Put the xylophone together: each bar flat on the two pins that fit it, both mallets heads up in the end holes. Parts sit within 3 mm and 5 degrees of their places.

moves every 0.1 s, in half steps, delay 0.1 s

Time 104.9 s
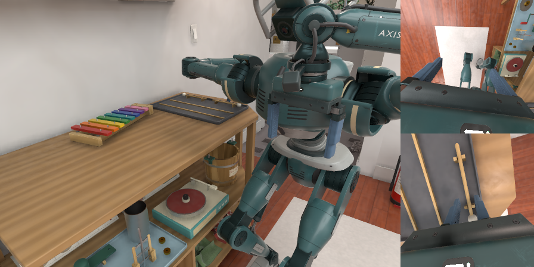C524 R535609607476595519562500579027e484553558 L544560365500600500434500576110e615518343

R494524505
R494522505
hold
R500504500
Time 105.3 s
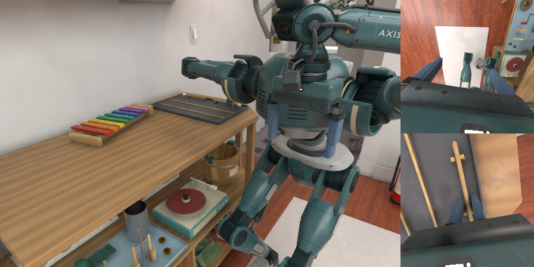C524 R534615608476595519562500578021e484553558 L544560365500600500434500576110e615518343

hold
R500500500500500500479
hold
hold
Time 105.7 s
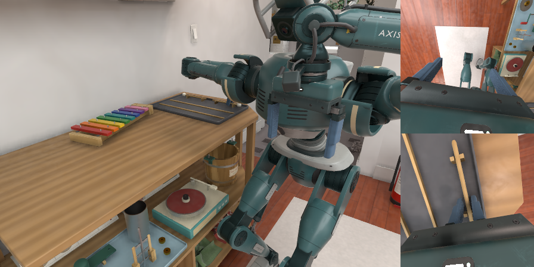C524 R533615608476595519562500578015e484553558 L544560365500600500434500576110e615518343

hold
hold
hold
R500486500
R500462500
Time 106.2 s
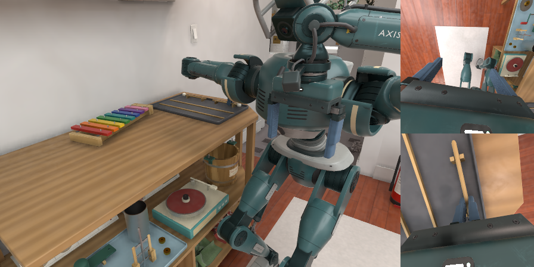C524 R533615608476595519562500578008e484553558 L544560365500600500434500576110e615518343

R496432501498502501500
R486410498497508505500
R470410498495516509500
R455432495494526515500
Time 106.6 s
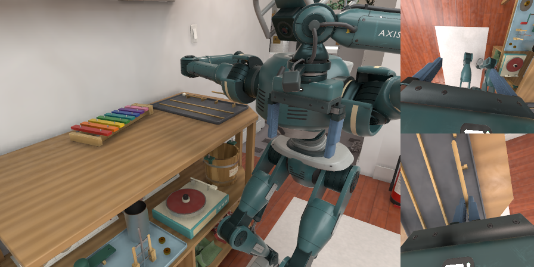C524 R532600608475595519565502576008e483552557 L544560365500600500434500576110e615518343

R444454494494532518500
R439464495492534519500
R441468496492534519500
R441472496491534520500
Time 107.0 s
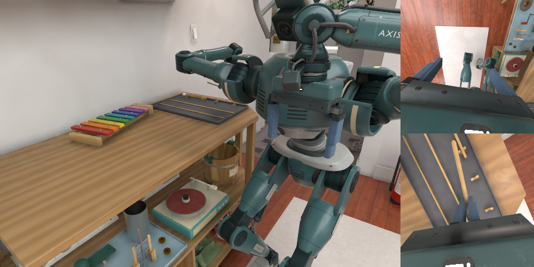C524 R520590607467592521580515559008e478546552 L544560365500600500434500576110e615518343

R439472495491532520500
R439474495489532519500
R442476495488532520500
R442476495486532521500
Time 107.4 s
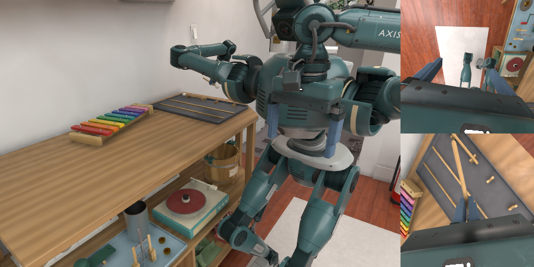C524 R507584606459588524588531537008e473539545 L544560365500600500434500576110e615518343

R442478495486530521500
R439478495488530520500
R439480495486530521500
R442480495485530520500
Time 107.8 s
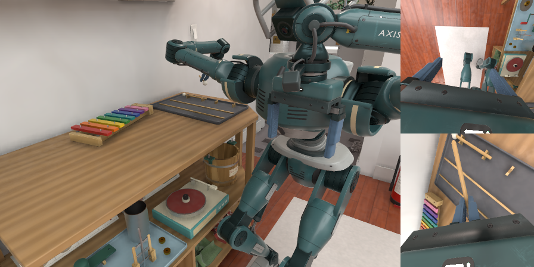C524 R495580605451583526587547513008e470533538 L544560365500600500434500576110e615518343

R442482495484530521500
R439484495484530521500
R441486494484528521500
R441486494484528521500
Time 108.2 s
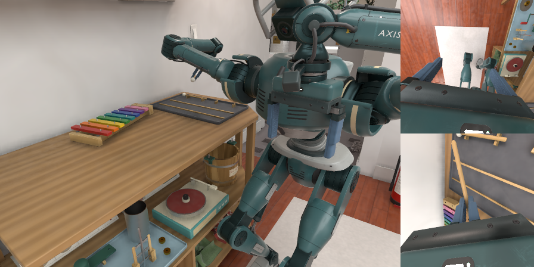C524 R482576603444578528579560489008e468528530 L544560365500600500434500576110e615518343

R442486495482528522500
R442488495482528522500
R442490495480526523500
R441490494480524523500
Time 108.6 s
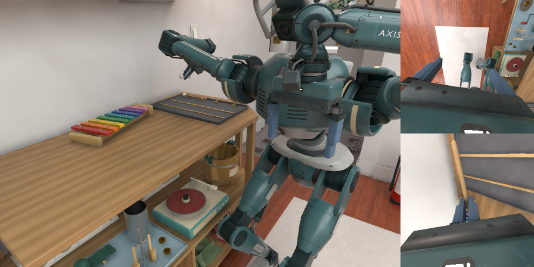C524 R470574602438572530564569466008e467523523 L544560365500600500434500576110e615518343

R441490494480524523500
R441492494479524522500
R442492495478524523500
R442494495478524523500
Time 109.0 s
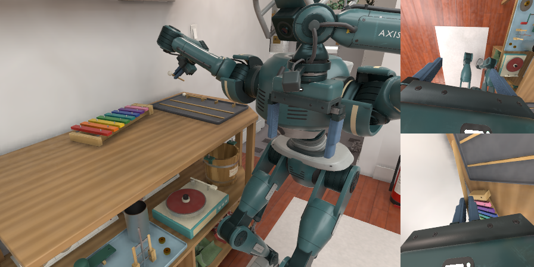C524 R458572601431566531544571445008e467519518 L544560365500600500434500576110e615518343

R441494494478522523500
R441494494478522523500
R442496495478522523500
R442496495476520524500
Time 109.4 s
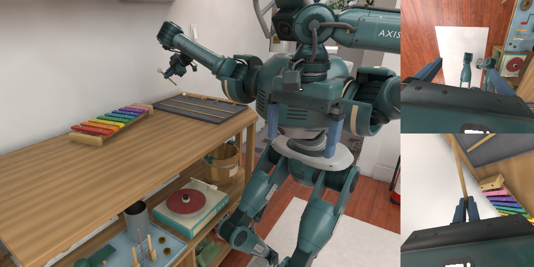C524 R445571600426558533521566428008e468516514 L544560365500600500434500576110e615518343

R442496495476520524500
R441498494475518523500
R441498494475518523500
R443500492473518524500
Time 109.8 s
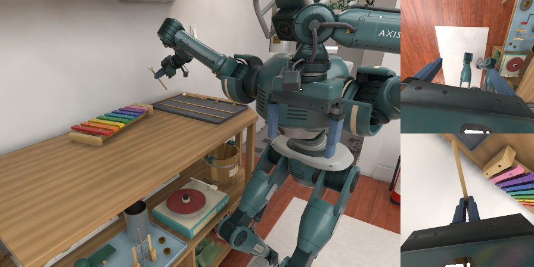C524 R433570599421551533499554416008e469513512 L544560365500600500434500576110e615518343

R444500494473516524500
R444500494473516524500
R444500494473516524500
R443500492473514524500
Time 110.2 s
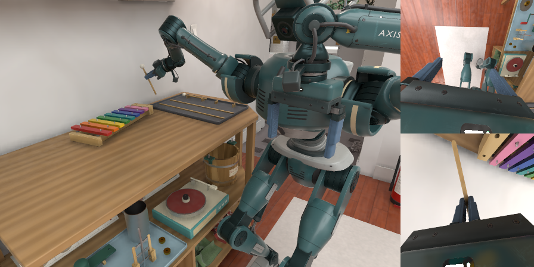C524 R421570598417543534480535408008e471511513 L544560365500600500434500576110e615518343

R444502494473512524500
R444502494473512524500
R449504495475512523500
R458508495477510519500
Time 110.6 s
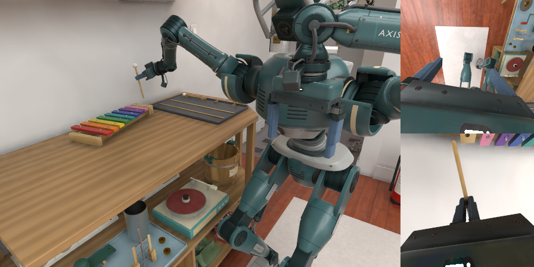C524 R409571596413535535467511406008e472511516 L544560365500600500434500576110e615518343

R470512498484506513500
R486516498
R497516500
R502510499500500500500
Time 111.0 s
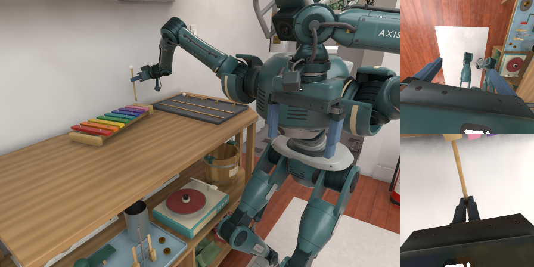C524 R404574596412531535463500407008e472513519 L544560365500600500434500576110e615518343

R500504500
R500502500
hold
hold
hold
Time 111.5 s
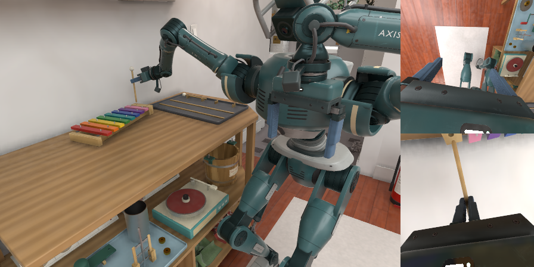C524 R404575596412531535463500407008e471513519 L544560365500600500434500576110e615518343

hold
R501508502
R501514504
R500516503498500501500
R498516501
R500518500
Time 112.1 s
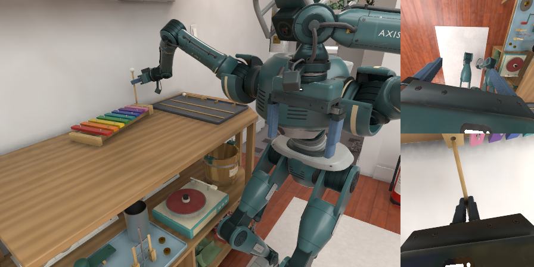C524 R404577597412531535463500407008e471515521 L544560365500600500434500576110e615518343

R500522500
R500532500
R500536500
R502532499
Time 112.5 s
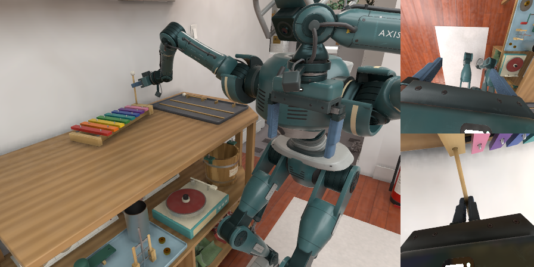C524 R404582597412531535463499407008e470517522 L544560365500600500434500576110e615518343

R502524499503500500500
R500518497
R500514497500500500500
hold
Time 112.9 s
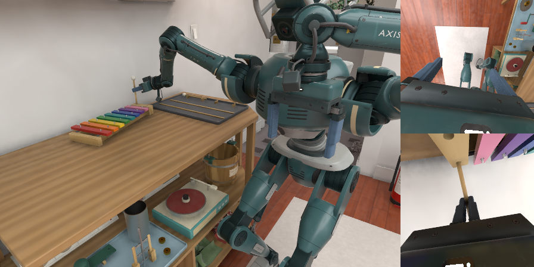C524 R404588596412530535463501407008e469521524 L544560365500600500434500576110e615518343

hold
hold
hold
R499500498500500500517
hold
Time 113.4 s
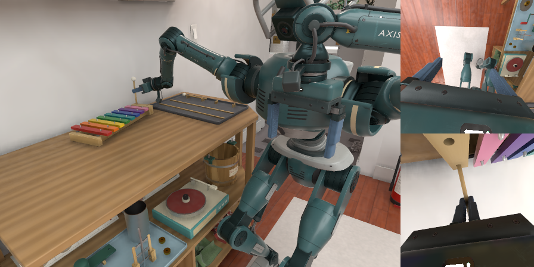C524 R404588596411530535463500407008e468521524 L544560365500600500434500576110e615518343

hold
R500500500
R503498500
R513490494
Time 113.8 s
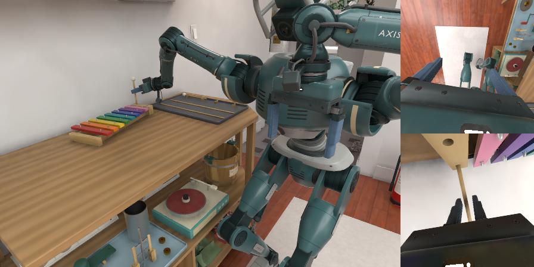C524 R404588596411530535463500407025e468521524 L544560365500600500434500576110e615518343

R525480490
R539470484
R546464481
R540470483
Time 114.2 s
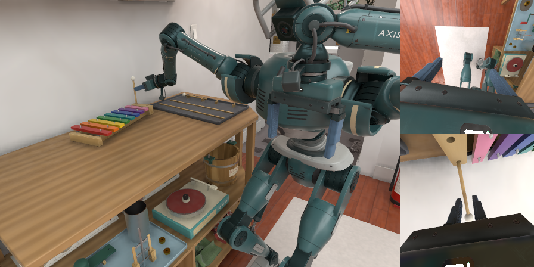C524 R410584594411530535463500407025e469517521 L544560365500600500434500576110e615518343

R530478489
R516490495
R506496498
hold
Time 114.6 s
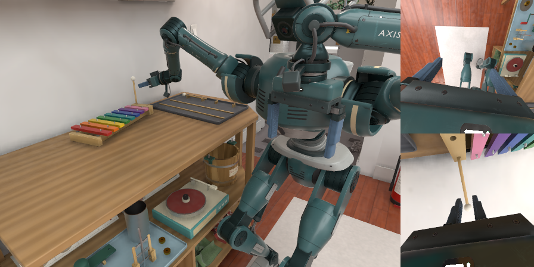C524 R416580591411530535463500407025e471513517 L544560365500600500434500576110e615518343

hold
R488508504499500498500
R476516509499500496500
R469522512
R467524514497500497500
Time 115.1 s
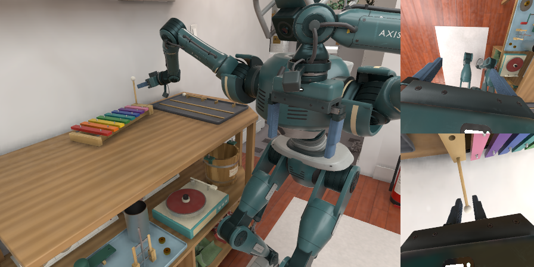C524 R413581592412531535463500407025e471514518 L545560365500600500434500576110e615518343

R467524514497500497500
R467524514
R470520511500500497500
R475516510500500497500
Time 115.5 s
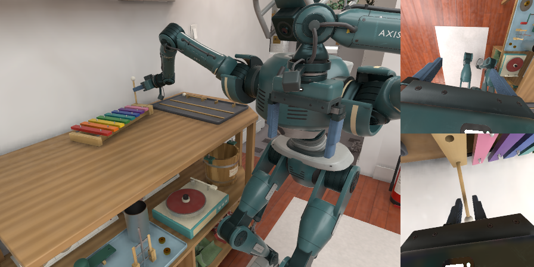C524 R406586595412534535463500407025e469518522 L544560365500600500434500576110e615518343

R487510506
hold
hold
R500498500500500500476
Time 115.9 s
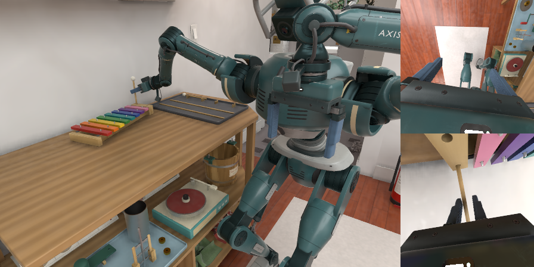C524 R403589596413535535463500407025e468521523 L544560365500600500434500576110e615518343

hold
R500500500
hold
hold
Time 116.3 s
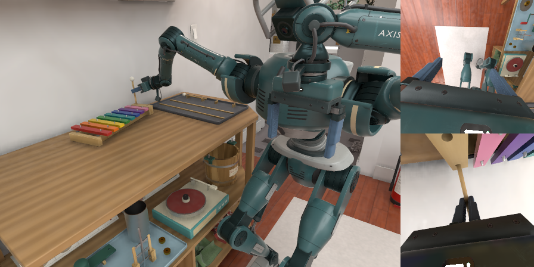C524 R403588596413535535463501407008e468521523 L544560365500600500434500576110e615518343

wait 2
R502498499
R502498499500500503500
R502496499
R503494497501500504500
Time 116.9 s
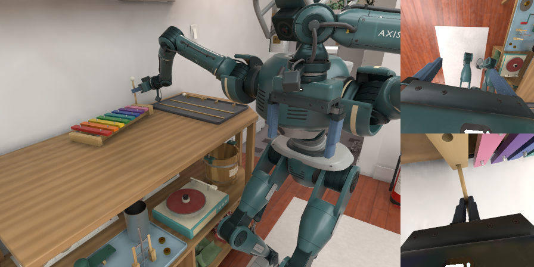C524 R403588596413534535463500407008e468521523 L544560365500600500434500576110e615518343

R503494497501500504500
R502498499501500504500
R502502499
R500508500
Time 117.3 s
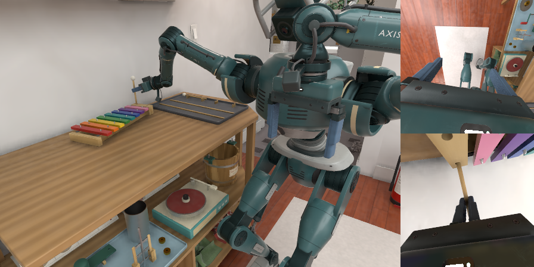C524 R404587596412531535463500407008e468521523 L544560365500600500434500576110e615518343

hold
hold
hold
R502500499500500500517
hold
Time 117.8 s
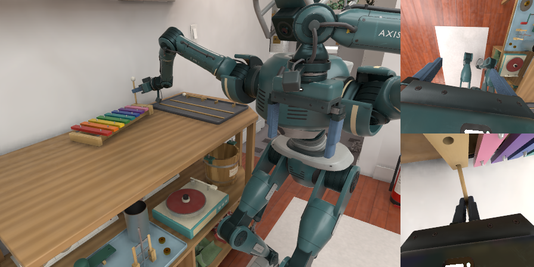C524 R404588596412531535463500407008e468521524 L544560365500600500434500576110e615518343

R500500500
hold
hold
hold
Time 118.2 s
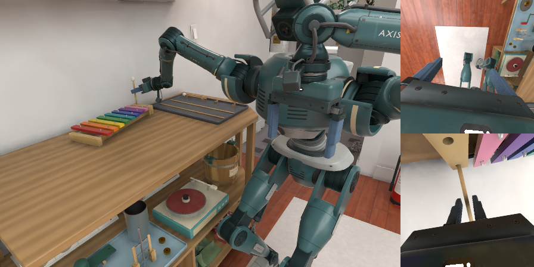C524 R404588596412531535463500407025e468521524 L544560365500600500434500576110e615518343

R507496497
R519486492
R533474486
R545466482
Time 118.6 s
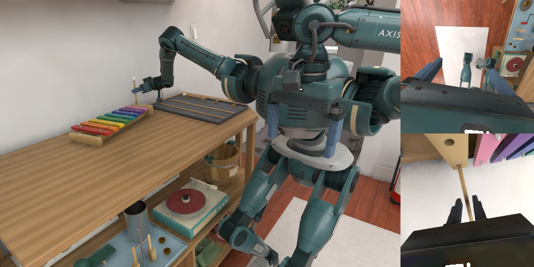C524 R405587595412531535463500407025e468520523 L544560365500600500434500576110e615518343

R543466480
R534472485
R522484492
R510494497
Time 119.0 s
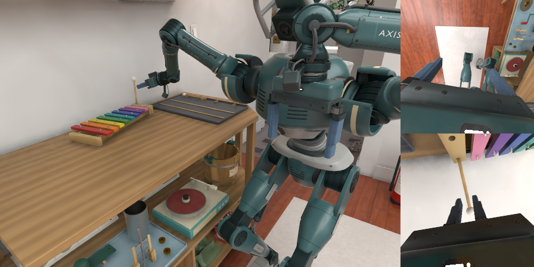C524 R414581592412531535463500407025e470514517 L545560365500600500434500576110e615518343

R502500499
hold
hold
hold
R487510506
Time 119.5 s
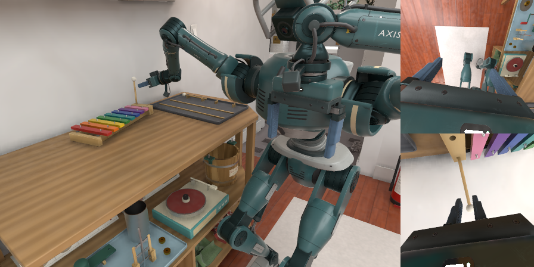C524 R415580591412531535463500407025e471513517 L544560365500600500434500576110e615518343

R472520513501500502500
R464528516
R461530516500500503500
R464528513500500503500
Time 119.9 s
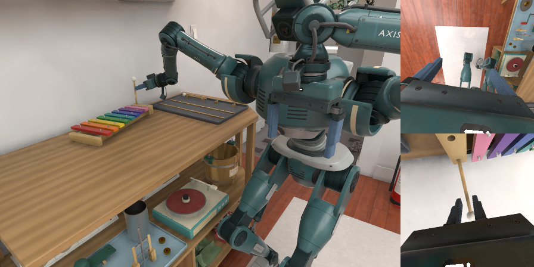C524 R409584594411530535463500407025e469516520 L544560365500600500434500576110e615518343

R470522511
R483512508
hold
hold
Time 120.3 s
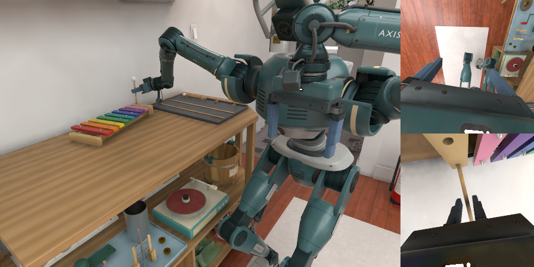C524 R404588596411529535463500407025e468521524 L544560365500600500434500576110e615518343

R500500500501500502476
hold
R500500500500500500500
hold
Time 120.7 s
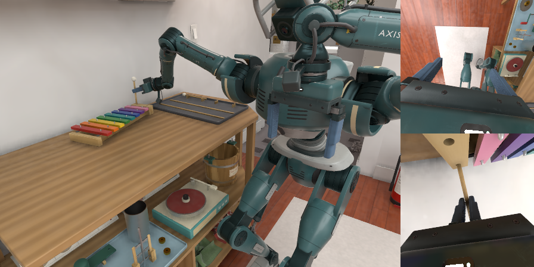C524 R404588596411528536463500407008e468522524 L544560365500600500434500576110e615518343

hold
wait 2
R499498498499500498500
hold
R497498500497500497500
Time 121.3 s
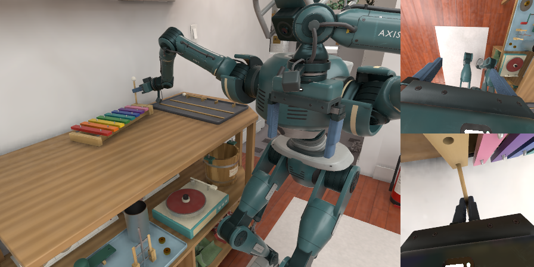C524 R404588596411529536463500407008e468521524 L544560365500600500434500576110e615518343

hold
R500502500499500498500
R500506500
hold
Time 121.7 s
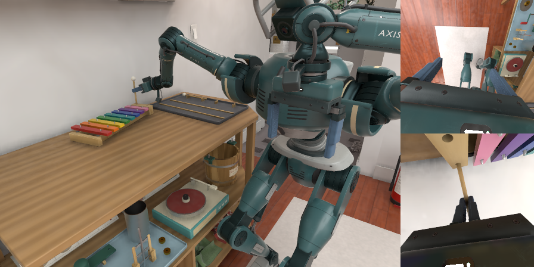C524 R404588596412530535463500407008e468521523 L544560365500600500434500576110e615518343

hold
hold
R500502500500500500517
hold
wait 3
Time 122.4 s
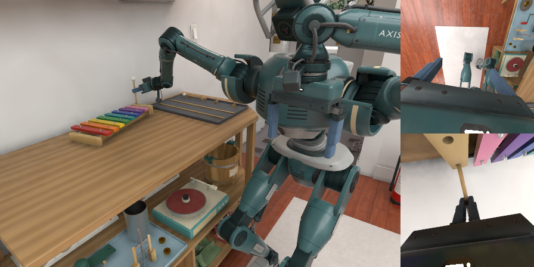C524 R404588596412530536463500407008e468521523 L545560365500600500434500576110e615518343

hold
hold
R500500500
R507496497
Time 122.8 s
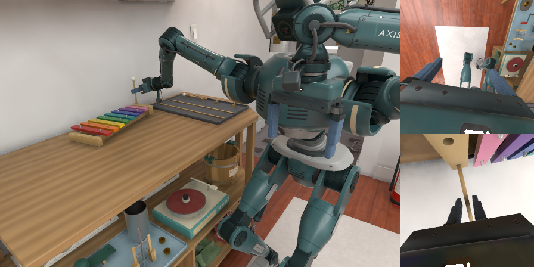C524 R404588596412530535463500407025e468521524 L544560365500600500434500576110e615518343

R519486492
R533474486
R545464482
R545466482
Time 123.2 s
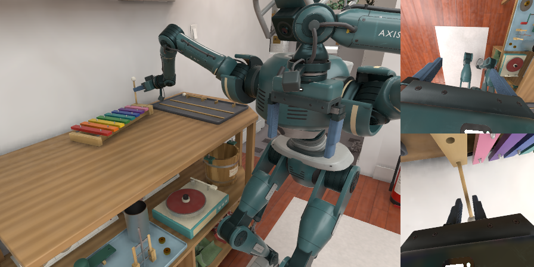C524 R409585594412530536463500407025e469519521 L544560365500600500434500576110e615518343

R534472485
R521484491
hold
hold
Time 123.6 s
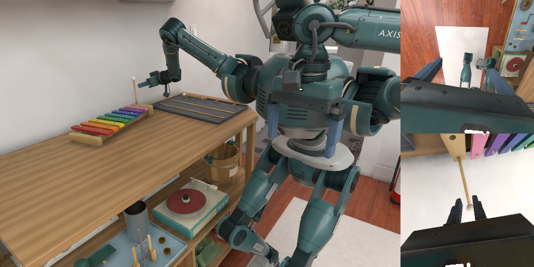C524 R415580591412530536463500407025e471513517 L544560365500600500434500576110e615518343

hold
R500500500
hold
B494499500
B482496500
B468493500
